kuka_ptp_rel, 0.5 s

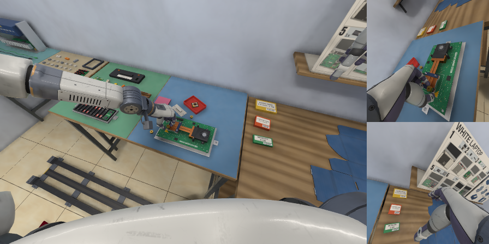R joints 138 82 -102 120 -106 114 -103, 410 -450 366, 0 0 -100, 62 -79 0, 96, tips 15 -12 123, 21 106 124, 4 106 125, -13 107 122, -28 104 102. L joints 107 30 -131 112 80 -19 18, 474 34 59, 0 0 -100, -38 93 0, 11, tips 14 -28 125, 15 -65 125, 6 -44 74, -10 -40 66, -22 -39 60. Torso joints 682. Base. Head -5 54. Camera 123 -7 564, 59 -5 -81, -9 -100 0

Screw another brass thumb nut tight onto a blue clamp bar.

R: PTP_REL {A1 -0.08, A2 0.25, A3 -0.08, A4 -0.02, A5 -0.17, A6 -0.19, A7 -0.20}
L: PTP_REL {A1 -12.70, A2 1.58, A3 15.38, A4 8.00, A5 -32.10, A6 -34.94, A7 53.36}
L: GRIP(11.1)
